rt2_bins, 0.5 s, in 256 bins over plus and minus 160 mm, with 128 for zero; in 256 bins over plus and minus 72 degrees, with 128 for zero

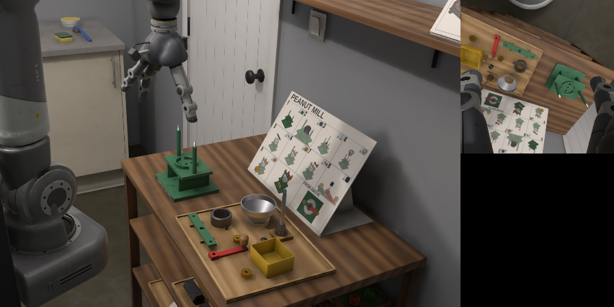R 444 65 380, 0 0 -100, 2 100 0, 152, tips 0 -93 176, 30 125 157, 0 90 178, -30 125 157. Camera -350 -863 855, 67 60 -45, 68 -73 4

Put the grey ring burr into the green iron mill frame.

0 140 121 121 128 128 74 42 128 141 128 128 128 128 128 113 128 128 128 128
